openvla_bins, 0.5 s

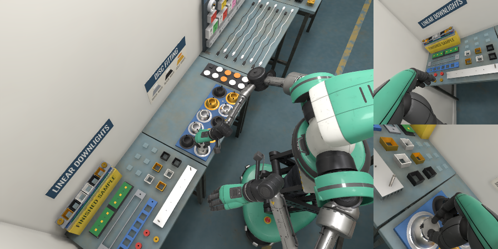R 80 117 1386, 6 49 87, -98 -13 14, 4, tips 14 33 124, 16 60 125, 6 44 74, -10 40 66, -22 39 60. L 146 258 916, 7 49 87, 100 -2 -7, 96, tips 15 12 123, 21 -106 124, 4 -106 125, -13 -107 122, -28 -104 102. Base. Camera 1318, -7 -49 -87

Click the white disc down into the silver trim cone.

126 120 115 128 128 128 23 130 126 128 128 131 128 128 128 128 128 128 128 128 128 128 128 128 128 128 128 128 255 128 128 128 128 128 128 128 128 128 128 128 128 128 128 128 128 128 128
